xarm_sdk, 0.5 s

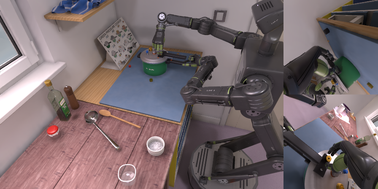R 592 -248 189, 0 0 -100, -7 100 0, 30, tips 15 24 124, 24 69 125, 7 69 125, -10 40 66, -21 39 60. L 420 -254 114, 95 2 -30, 7 96 27, 23, tips 15 -27 124, 24 -64 125, 6 -67 125, -10 -43 56, -22 -42 51. Base. Camera 230 899 877, 32 -67 -67, -93 -37 -7
right.set_servo_cartesian([591.9, -248.1, 189.2, 179.7, 0.0, -176.0])
right.set_gripper_position(266)
right.move_thumb(14.9, 24.4, 124.2)
right.move_index(23.7, 69.4, 124.9)
right.move_middle(6.6, 69.4, 125.1)
right.move_ring(-9.8, 40.5, 66.0)
right.move_little(-21.5, 38.7, 59.9)
left.set_servo_cartesian([420.1, -253.7, 114.3, 138.2, 66.5, 136.6])
left.set_gripper_position(203)
left.move_thumb(15.1, -27.2, 124.0)
left.move_index(24.3, -63.7, 124.8)
left.move_middle(5.7, -66.5, 125.1)
left.move_ring(-9.8, -42.9, 55.5)
left.move_little(-22.0, -41.6, 50.6)
base.move(0.0, 0.0, 0.0)

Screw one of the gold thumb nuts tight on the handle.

right.set_servo_cartesian([591.3, -248.6, 188.1, 180.2, 0.3, -169.6])
right.set_gripper_position(262)
right.move_thumb(15.4, 24.6, 124.2)
right.move_index(23.6, 69.5, 124.8)
right.move_middle(6.5, 69.2, 125.1)
right.move_ring(-9.8, 40.4, 65.1)
right.move_little(-21.3, 38.6, 59.9)
left.set_servo_cartesian([418.7, -253.8, 115.1, 138.3, 66.6, 136.8])
left.set_gripper_position(75)
left.move_thumb(14.9, -38.8, 121.2)
left.move_index(23.7, -61.1, 124.5)
left.move_middle(5.9, -56.3, 121.3)
left.move_ring(-9.9, -43.1, 55.3)
left.move_little(-21.7, -41.6, 50.5)
